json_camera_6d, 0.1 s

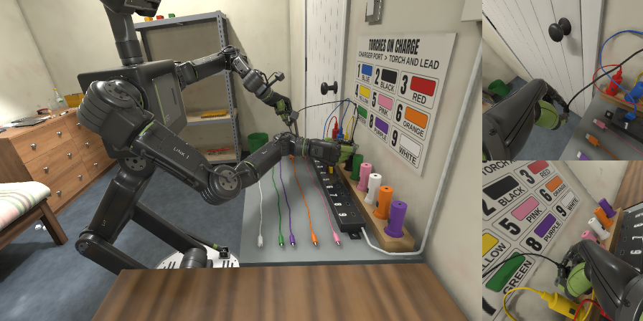R 353 -49 750, 97 -12 21, 24 40 -88, 0, tips 20 37 106, 19 57 109, 7 45 63, -10 43 56, -21 42 51. L 197 -161 976, 40 90 18, -62 41 -67, 4, tips 12 -33 124, 16 -60 126, 7 -44 64, -10 -43 57, -21 -41 51. Base. Camera 1241, -11 -89 -44
{"right": {"position": [0.353, -0.049, 0.750], "rotation": [-0.025, -0.908, -0.419, 0.239, 0.402, -0.884], "gripper": 0.000, "thumb": [0.020, 0.037, 0.106], "index": [0.019, 0.057, 0.109], "middle": [0.007, 0.045, 0.063], "ring": [-0.010, 0.043, 0.056], "little": [-0.021, 0.042, 0.051]}, "left": {"position": [0.197, -0.161, 0.976], "rotation": [0.671, -0.156, -0.725, -0.624, 0.409, -0.666], "gripper": 0.004, "thumb": [0.012, -0.033, 0.124], "index": [0.016, -0.060, 0.126], "middle": [0.007, -0.044, 0.064], "ring": [-0.010, -0.043, 0.057], "little": [-0.021, -0.041, 0.051]}, "base": [0.000, 0.000, 0.000]}

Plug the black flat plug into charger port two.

{"right": {"position": [0.352, -0.049, 0.750], "rotation": [-0.017, -0.906, -0.424, 0.240, 0.408, -0.881], "gripper": 0.000, "thumb": [0.018, 0.033, 0.105], "index": [0.018, 0.061, 0.107], "middle": [0.007, 0.043, 0.073], "ring": [-0.010, 0.039, 0.062], "little": [-0.021, 0.041, 0.054]}, "left": {"position": [0.197, -0.161, 0.976], "rotation": [0.671, -0.156, -0.725, -0.624, 0.409, -0.665], "gripper": 0.000, "thumb": [0.015, -0.044, 0.121], "index": [0.017, -0.049, 0.123], "middle": [0.007, -0.044, 0.064], "ring": [-0.010, -0.043, 0.057], "little": [-0.021, -0.041, 0.051]}, "base": [0.000, 0.000, 0.000]}
